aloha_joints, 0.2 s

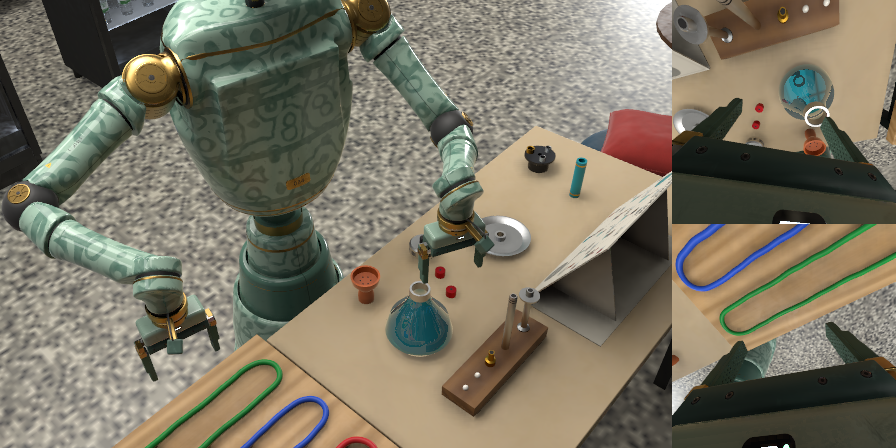R joints 51 68 -59 105 104 -101 64, 416 -390 213, 0 0 -100, 0 -100 0, 110. L joints 48 19 -43 87 94 -138 81, 497 157 198, -1 0 -100, -21 -98 0, 110. Torso joints 387. Base. Camera 1249 -501 1213, -66 35 -67, 52 85 -6
[0.835, 0.332, -0.746, 1.510, 1.649, -2.404, 1.408, 1.00, 0.886, 1.189, -1.025, 1.825, 1.813, -1.762, 1.121, 1.00, 0.387, 0.000, 0.000, 0.000]

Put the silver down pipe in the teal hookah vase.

[0.889, 0.348, -0.673, 1.347, 1.577, -2.338, 1.138, 1.00, 0.886, 1.189, -1.025, 1.826, 1.814, -1.763, 1.121, 1.00, 0.387, 0.000, 0.000, 0.000]
